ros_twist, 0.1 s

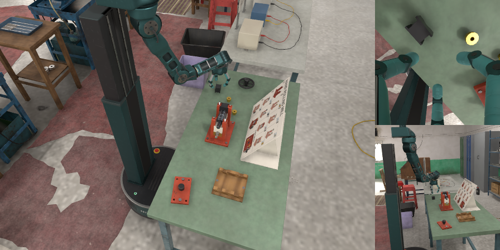R 334 351 114, 0 0 -100, 47 -89 0, 66, tips 0 -41 152, 36 21 152, -36 21 153. Base. Camera 607 -955 1233, -23 62 -75, 95 32 -2

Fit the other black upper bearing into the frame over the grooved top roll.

twist: {linear: {x: -0.067, y: 0.150, z: -0.113}, angular: {x: -0.02, y: -0.04, z: 0.36}}
gripper: {position: 0.066}
thumb: {thumb_x: 0.000, thumb_y: 0.000, thumb_z: 0.000}
index: {index_x: 0.000, index_y: 0.000, index_z: 0.000}
middle: {middle_x: 0.000, middle_y: 0.000, middle_z: 0.000}
cmd_vel: {linear: {x: 0.000, y: 0.000}, angular: {z: 0.00}}
